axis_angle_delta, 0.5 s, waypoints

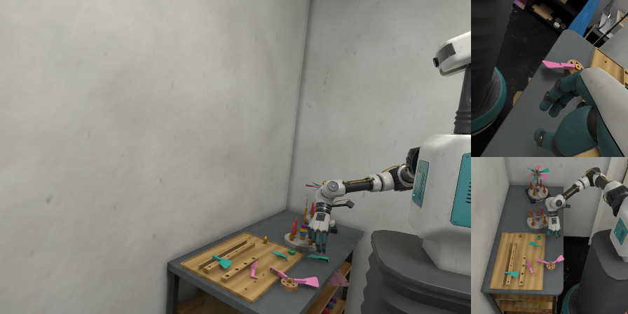R 274 -329 89, -12 3 -99, 19 98 1, 22, tips 15 28 124, 24 65 125, 6 65 125, -10 41 66, -22 39 60. Base. Camera 268 782 545, 35 -93 -12, -93 -36 9

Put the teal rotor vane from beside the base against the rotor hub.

position: -0.8 -7.3 -3.4; rotation: 0.12 0.54 -0.83 9.2; gripper: 2.2; thumb: 0.0 0.0 0.0; index: 0.0 0.0 0.0; middle: 0.0 0.0 0.1; ring: 0.0 -0.1 0.1; little: 0.1 -0.1 0.0
base: 0.0 0.0 0.0
